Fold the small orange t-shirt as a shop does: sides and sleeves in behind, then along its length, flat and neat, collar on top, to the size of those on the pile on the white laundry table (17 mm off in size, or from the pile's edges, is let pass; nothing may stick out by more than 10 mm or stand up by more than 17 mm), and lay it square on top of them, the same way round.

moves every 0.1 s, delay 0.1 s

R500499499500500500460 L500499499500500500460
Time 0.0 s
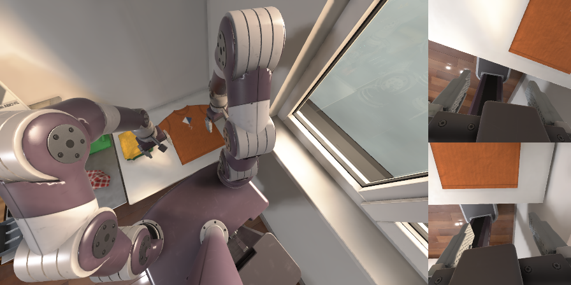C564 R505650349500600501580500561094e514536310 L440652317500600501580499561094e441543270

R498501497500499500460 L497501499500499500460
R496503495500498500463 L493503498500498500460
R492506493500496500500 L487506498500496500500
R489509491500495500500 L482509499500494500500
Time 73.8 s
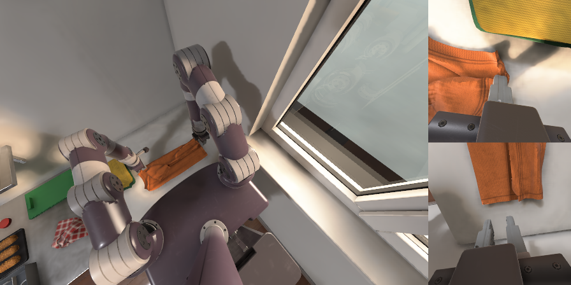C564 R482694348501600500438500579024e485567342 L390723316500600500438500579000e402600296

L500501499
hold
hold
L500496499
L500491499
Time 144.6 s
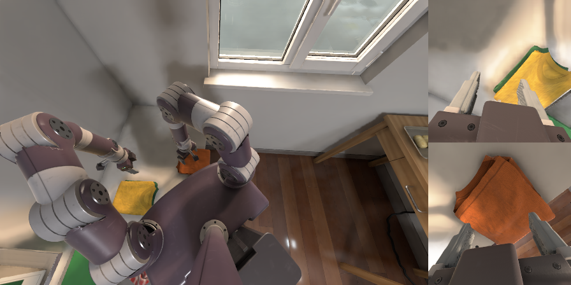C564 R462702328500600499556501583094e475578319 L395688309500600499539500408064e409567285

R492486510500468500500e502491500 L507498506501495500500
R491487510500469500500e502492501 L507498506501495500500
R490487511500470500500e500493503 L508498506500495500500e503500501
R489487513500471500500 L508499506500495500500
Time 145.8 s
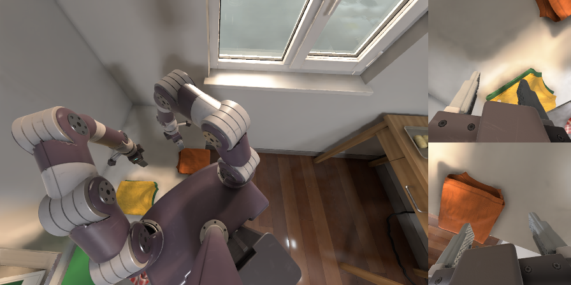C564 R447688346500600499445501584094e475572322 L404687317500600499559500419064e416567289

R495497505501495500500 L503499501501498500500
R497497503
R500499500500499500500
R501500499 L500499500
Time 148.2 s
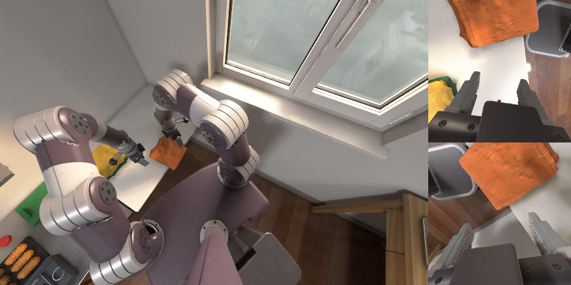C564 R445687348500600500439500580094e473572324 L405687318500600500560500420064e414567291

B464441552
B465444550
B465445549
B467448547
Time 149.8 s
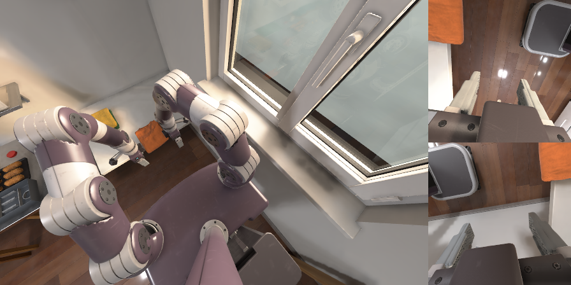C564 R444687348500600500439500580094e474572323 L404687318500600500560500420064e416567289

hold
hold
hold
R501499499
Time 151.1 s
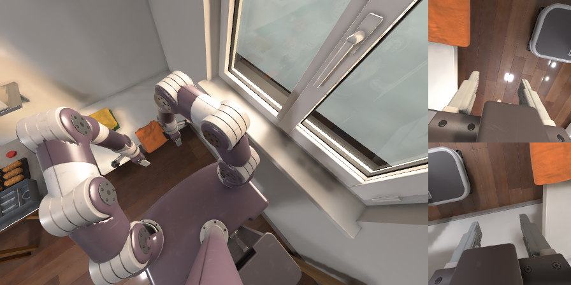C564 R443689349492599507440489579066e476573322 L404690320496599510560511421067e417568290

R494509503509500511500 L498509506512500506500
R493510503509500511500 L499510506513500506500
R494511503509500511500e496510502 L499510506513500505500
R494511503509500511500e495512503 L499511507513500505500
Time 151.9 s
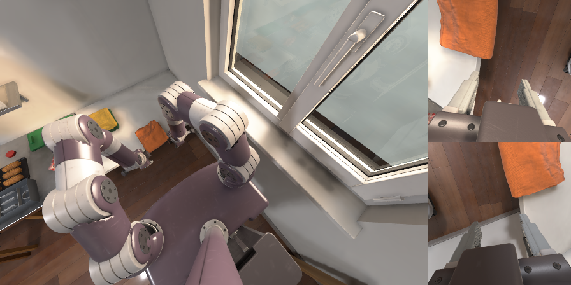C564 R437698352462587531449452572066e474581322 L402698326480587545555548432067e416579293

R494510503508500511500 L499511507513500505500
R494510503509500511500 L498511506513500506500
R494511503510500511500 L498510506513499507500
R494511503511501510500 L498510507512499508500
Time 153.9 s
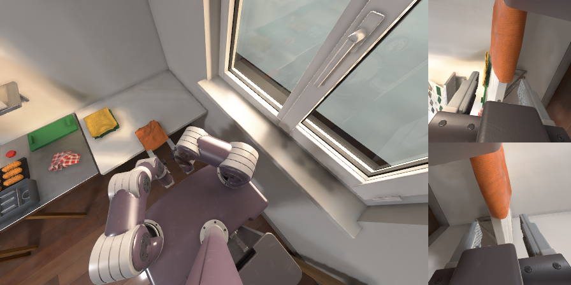C564 R424721360439509579495400507066e470648308 L398721340440509580506600493067e433647291

L500500500501500501500
R500500499
hold
hold
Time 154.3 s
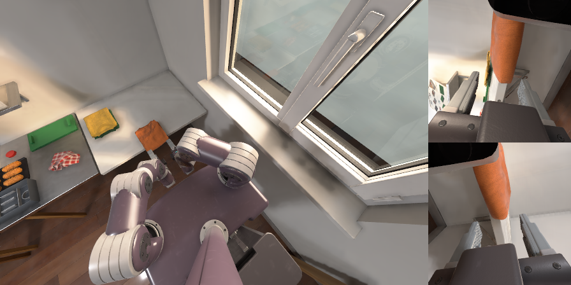C564 R423721360439507579496400506066e471650308 L398721341439506579504600495067e433649290

hold
L501499499
R500499499
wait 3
R500501500 L500501500
R500503501 L499503500500500499500
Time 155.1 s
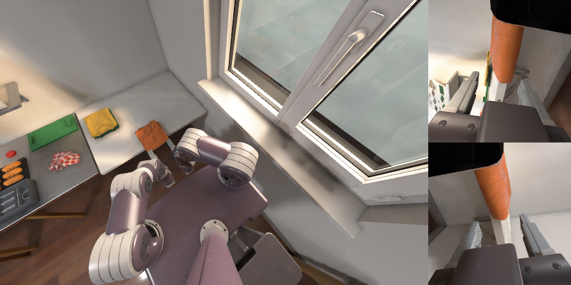C564 R423721360439507579496400506066e471650308 L398721341439507579504600495067e434649290

R499503502 L499504501
R498503503 L498503503
R496502505 L496502505
R494501507 L494501507
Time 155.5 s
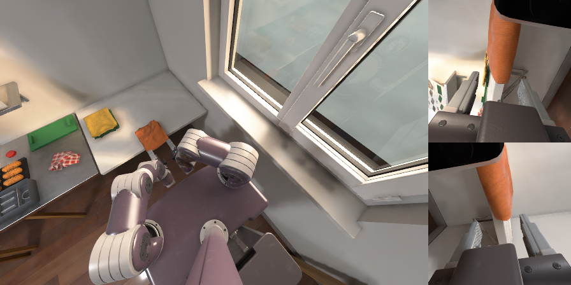C564 R423723361440507579496400506066e471652308 L397723342440507579505600495067e433651290

R493500509 L493500509
R493499510 L493499510
R493499509 L493499509
R494499508 L494498508
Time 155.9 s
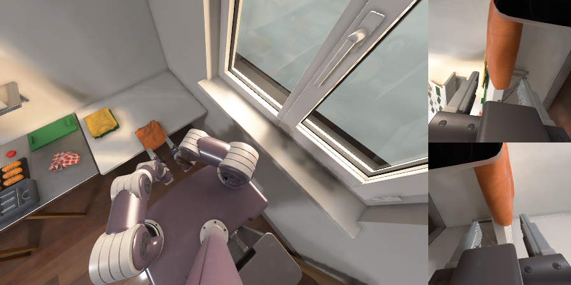C564 R419723365439507579496400505066e471653310 L394723346440507579505600495067e431652289

R495498506 L495499506
R497499504 L497499504
L499499502
R500499500 L500499500
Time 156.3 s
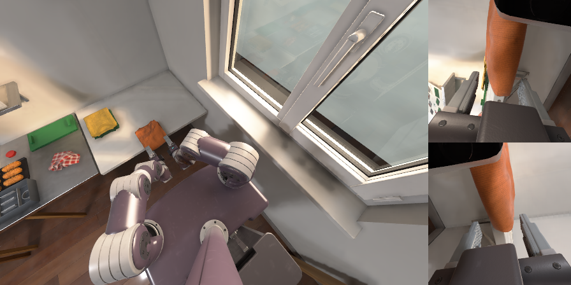C564 R417723368439507579496400506066e471654312 L392723349440507579505600495067e430652290

hold
hold
R500499500 L500499500
R499499501 L499498501499500501500
R499498501 L498498502
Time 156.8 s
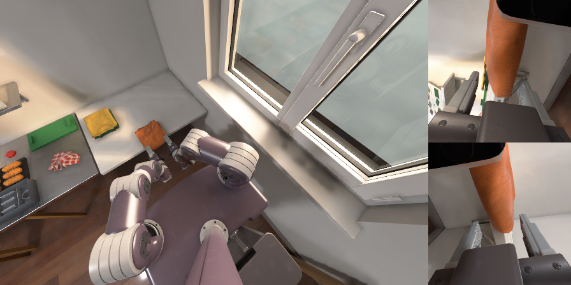C564 R417723369439507579496400506066e471654312 L391723349440507579505600494067e429652290

R499498501 L499498502
hold
R500499500
L500499499
hold
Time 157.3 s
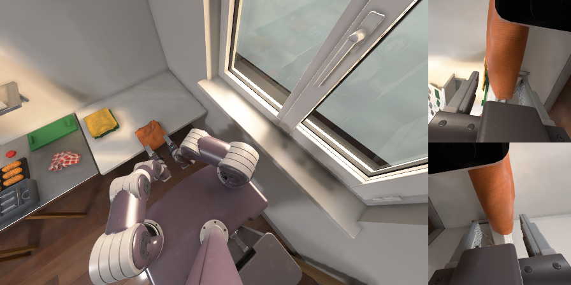C564 R416723369439507579496400506066e471654312 L391723350440507579504600494067e429651290

hold
hold
R501498499500500501460 L501499499501500500460
R501498499500500501460 L501499499501500500460
R500499500500500500460 L501498499500500500460
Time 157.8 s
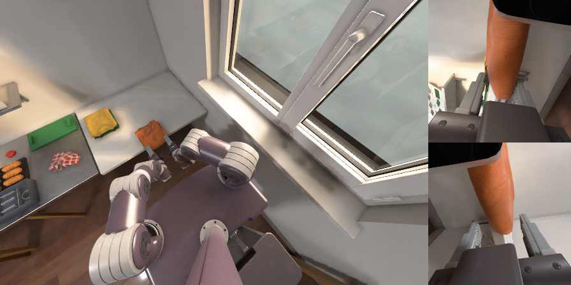C564 R416723369439507579496400506066e471654312 L391723350440507579504600494032e429652290

R500499500 L500498500500500500490
L500499500500500500495
R501499499 L500499499500500500491
R501499499500500500461 L501499499500500500494
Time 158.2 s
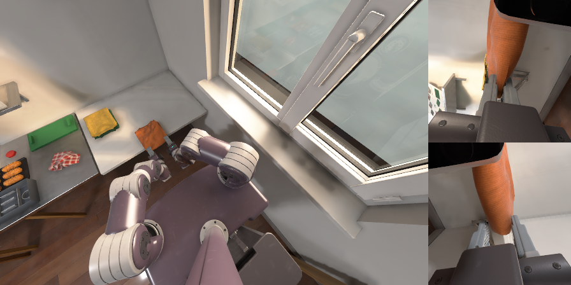C564 R416723369439507579496400506027e471654312 L391723350440507579504600494009e429652290

hold
hold
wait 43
L500498499
R500498499
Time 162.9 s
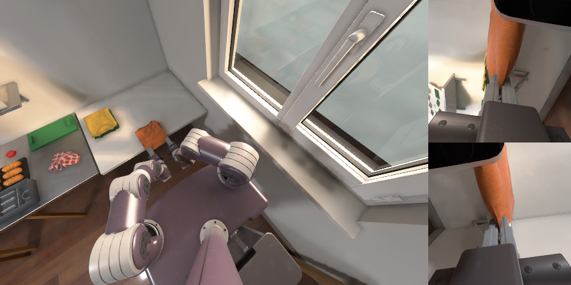C564 R416723369439507579496400506007e471654312 L391723350440507579504600494008e429652290

L500498500
R501498500 L501498500
R501498500
L500498499
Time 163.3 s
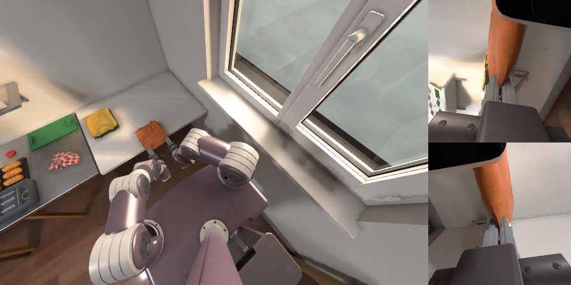C564 R416722369439507579496400506007e471653312 L391722350440507579504600494008e429651290

hold
hold
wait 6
R500497499 L500497500
R500496500499500499500 L500495500499500499500
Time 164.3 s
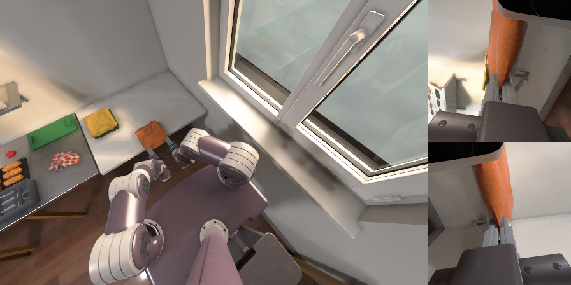C564 R416722369439507579496400506007e471653312 L391722350440507579504600494008e429651290

R500495500498500498500 L500494500497500498500
R500494500497501497500 L500494501497500498500
R500492501496501497500 L500493501497500497500
R499491501496500497500 L499492500496500497500
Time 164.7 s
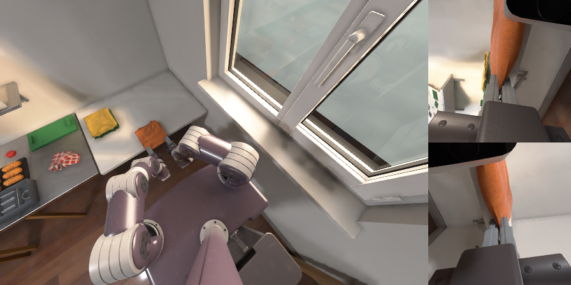C564 R416720370440511579493401509007e469648313 L390720350440511579507599491008e428646292

R499490501495500496500 L499490501495500496500
R500489501494500495500 L499489501494500496500
R499488502493500495500 L499487501493500495500
R499487502493500495500 L499486502493500494500
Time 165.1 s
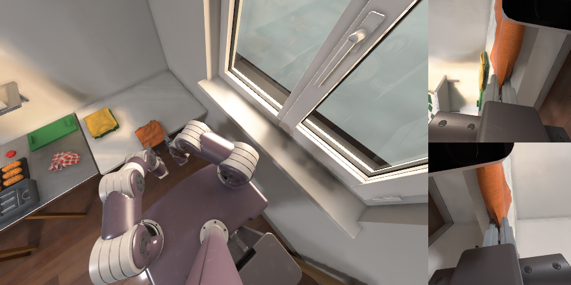C564 R416716370441521578487402516007e467638315 L390716351441521578512598483008e427636296

R498485502493500494500 L498485503493499494500
R498484502492500494500 L498485502492499494500
R498484503492500494500 L498484502492500494500
R498484503492500494500 L497484503492500494500
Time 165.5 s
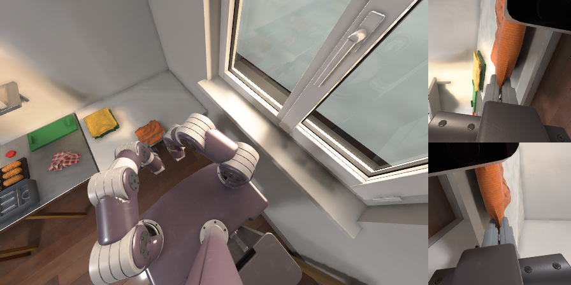C564 R415710371443534575479406527007e465624318 L389710352443535574521594472008e425622299

R498484503491500494500 L497484504493501493500
R498484503490499495500 L498483503494502492500
R497484503489497497500 L498483502494502491500
R497483502489497498500 L498483503495503490500
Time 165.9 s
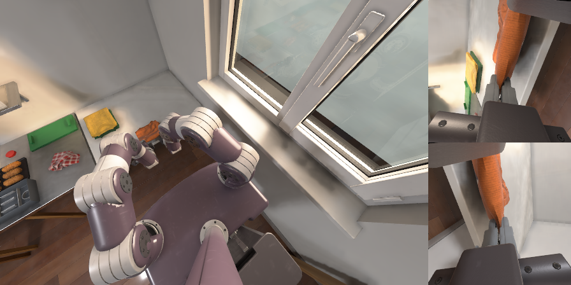C564 R414704373446549569471413539007e465610320 L388703354449548571530588462008e422608299

R498483502489497498500 L498483503495503489500
R499483502489497498500 L498483502495503490500
R499482502489497498500 L498482502495503491500
R498482503489497497500 L498482502495502491500
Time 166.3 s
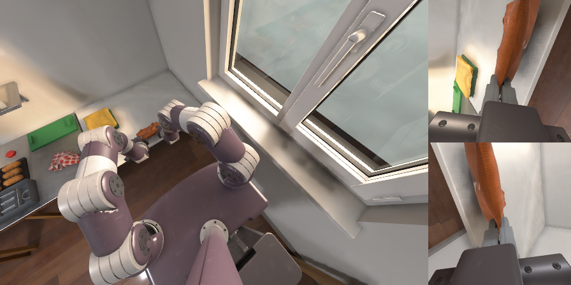C564 R413697374444561557467421552007e468598324 L387696355460561568541579454008e417595296

R498482502490498496500 L498482502494502492500
R499482502492499495500 L498481502493502493500
R499481501493499494500 L499481501493501494500
R499481501494500494500 L499481500492500495500
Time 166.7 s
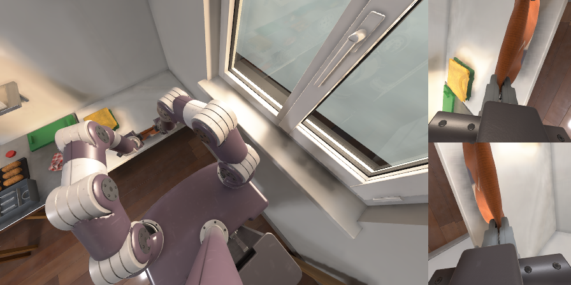C564 R412689375446571546461431561007e470588326 L386689356470571564548569446008e415584293

R500482500495500494500 L499481500492500496500
R500482500495500494500 L501482500493500497500
R500481500495500494500 L501482499494500497500
R501481499495500494500e495479504 L501480498494500497500e500492496
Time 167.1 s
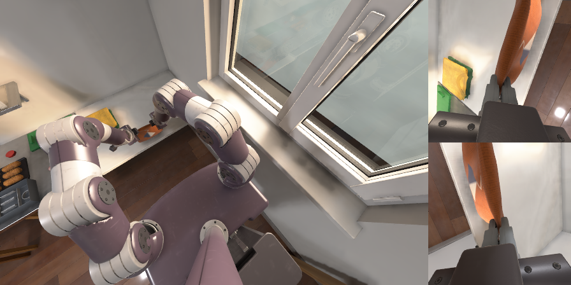C564 R411681376453579539455440566007e472581326 L386681356475580555552559438008e415576291

R502483497496500495500 L502483497494500497500
R502485497497500496500 L503485498495500498500
R501487497497500496500 L503488497496500498500
R501489497497500496500 L503489498496500498500
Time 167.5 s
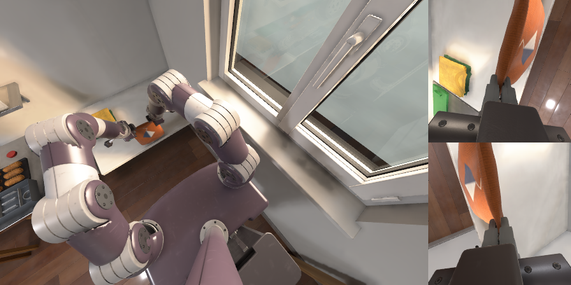C564 R412675375459585534451448570007e471574326 L386675356478585548554552434008e417572288

R503491496497500496500 L503491497496500498500
R504492496498500497500 L503492496496500498500
R506491492498501496500 L506490493495500499500
R510489487497501494500 L510489488494499499500
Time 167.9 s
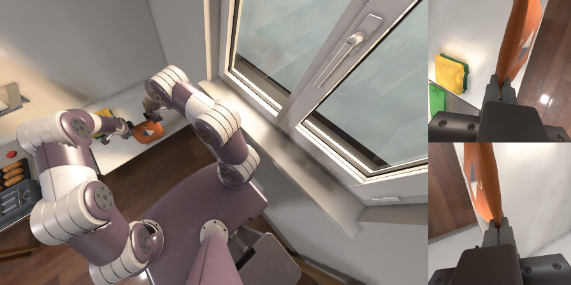C564 R413671374464588530448454572007e472571325 L387671355480588543556546431008e417568287

R514488483496500493500 L513489483493499498500
R516490479496500493500 L516490479493500498500
R516492478496500493500 L517491479493500498500
R517493478496500494500 L517493479493500498500
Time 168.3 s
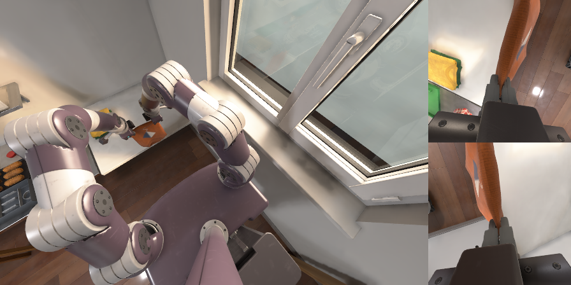C564 R418667367472592526445462574007e474565321 L392667348482592534557538427008e421563284

R516495479496500494500 L517494479493500498500
R516496479496500494500 L516496479494500498500
R516496479496501494500 L516497480494499497500
R516497479496501495500 L516496480494500497500
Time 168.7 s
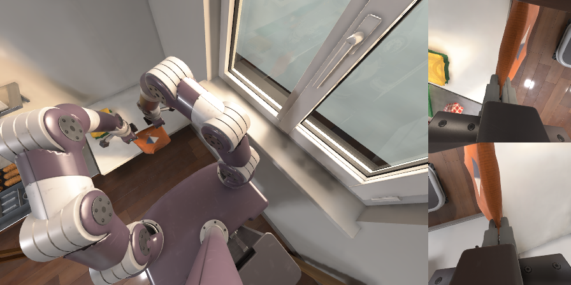C564 R425665358480596521442471576007e476560317 L399665339484596525558529424008e424558281

R516497479497500495500 L516496479494500497500
R517497478496500495500 L517497478494500497500
R517497478496500496500 L517498478495500497500
R517498478496500496500 L518498479496500497500
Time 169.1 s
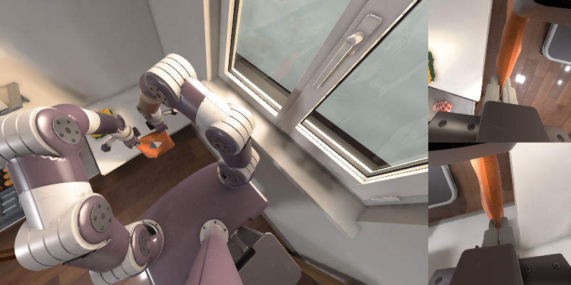C564 R431663349487598516441479578007e478556314 L406663330488598516559520422008e427554278

R517498478496500496500 L518498479496500497500
R517498478496500497500 L517498478496500497500
R517499479496500497500 L516499478496500497500
R517499479496500497500 L517499479496500497500
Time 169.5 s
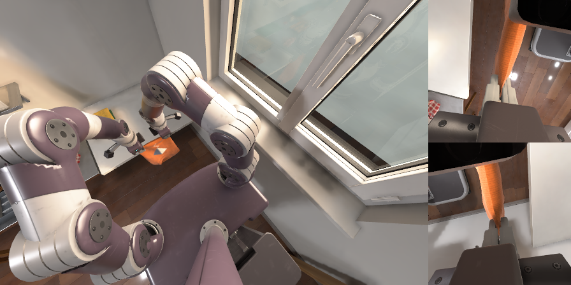C564 R439663340492599511440486579007e481553310 L413663321492599511560513421008e430550274

R516499479496500497500 L517499479497500498500
R516499479497500498500 L516499478497500498500
R516499479497500498500 L516499479497500498500
R516499479497500498500 L516499480497500498500
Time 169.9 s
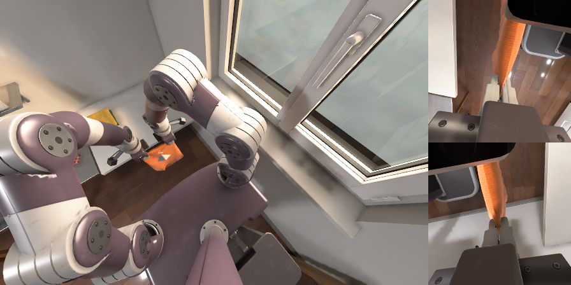C564 R446663331496600506440492579007e484550306 L420663311495600506560508421008e432548271

R515499481497500498500 L515500482497500498500
R513499483498500498500 L513500483498500498500
R512500485498500498500 L512499485498500498500
R511500487 L511499486
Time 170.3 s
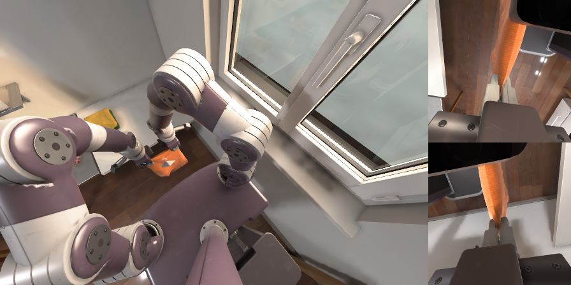C564 R452663323498600503439497580007e487548303 L426663304498600503560503420008e435546268

R509499488499500499500 L509499488499500499500
R508499490499500499500 L508499490499500499500
R506499492 L506499492
R505499494 L505499494
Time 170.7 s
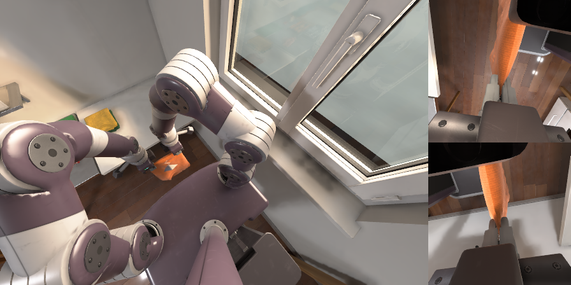C564 R455663318500600502439499579007e489547301 L429663299499600501560501420008e436544265

R503499496499500500500 L503499496499500499500
hold
hold
hold
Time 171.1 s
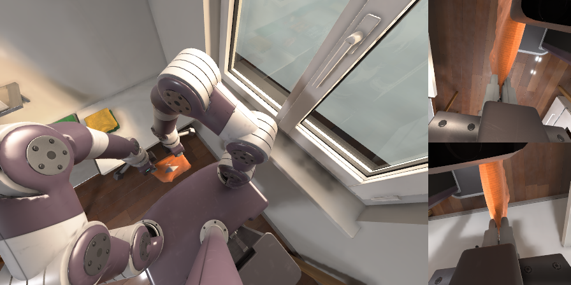C564 R457663316500600500439499579007e490546301 L431663297500600500560500420008e437544265

hold
hold
hold
hold
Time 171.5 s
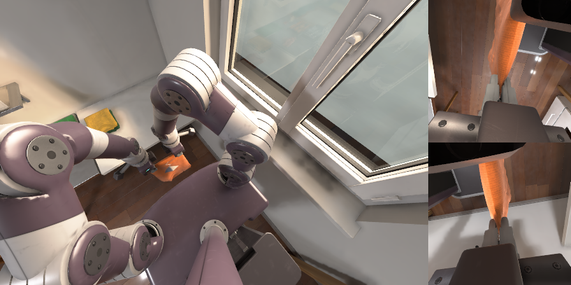C564 R457663316500600500439499580007e490546300 L431663297500600500560500420008e437544265

hold
hold
hold
hold
